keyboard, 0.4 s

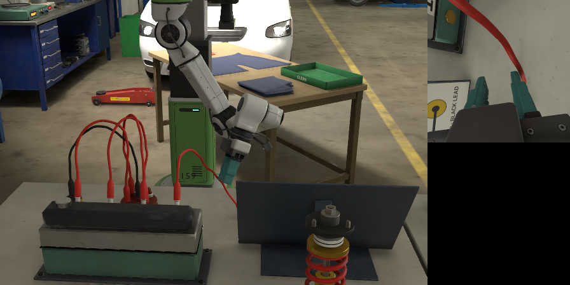R 28 668 1423, -35 89 -29, -26 21 94, 36. Base. Camera 1578, 0 36 93, 100 1 0

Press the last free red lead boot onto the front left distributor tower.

> d48 f49 w29 i6 e3 l10
